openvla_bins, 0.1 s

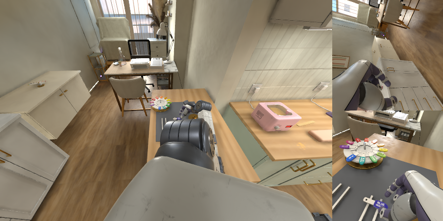R 111 37 834, -45 68 58, -6 -67 74, 12, tips 15 28 124, 15 66 126, 6 44 74, -10 40 66, -21 39 60. L -511 423 3, -57 60 57, 6 71 -70, 12, tips 15 -28 125, 16 -66 126, 7 -43 74, -10 -40 66, -22 -39 59. Base. Head -73 42. Camera 640, 0 -74 -67

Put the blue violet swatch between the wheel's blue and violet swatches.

128 128 128 128 128 128 33 128 128 128 128 128 128 128 128 128 128 128 128 128 128 128 128 128 128 128 128 128 31 128 128 128 128 128 128 128 128 128 128 128 128 128 128 128 128 128 128 128 128
